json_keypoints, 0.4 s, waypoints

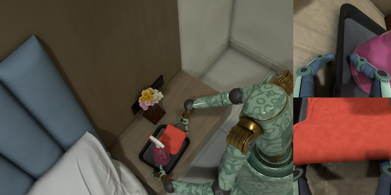R 451 173 12, -8 69 -72, 99 11 0, 83, tips 0 -50 96, 0 49 97. L 421 412 18, 82 -23 -53, 10 -85 52, 18, tips 0 15 96, 0 -14 96. Camera -84 728 1768, 40 -30 -86, -75 -65 -12
{"right": {"points": [459.9, 90.4, 98.6, 399.6, 167.3, 11.9, 502.1, 178.9, 12.2], "thumb": [0.0, -49.7, 96.4], "index": [0.0, 49.1, 96.8]}, "left": {"points": [322.3, 438.7, 81.2, 422.5, 395.6, 27.8, 418.7, 427.8, 8.1], "thumb": [0.0, 14.6, 95.9], "index": [0.0, -14.2, 96.3]}}

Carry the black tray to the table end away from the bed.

{"right": {"points": [459.9, 90.6, 98.8, 399.6, 167.5, 12.1, 502.1, 179.0, 12.4], "thumb": [0.0, -49.5, 96.5], "index": [0.0, 49.0, 96.9]}, "left": {"points": [322.7, 437.1, 81.2, 422.1, 397.7, 24.8, 419.2, 422.4, 10.0], "thumb": [0.0, 10.6, 95.9], "index": [0.0, -10.2, 96.3]}}
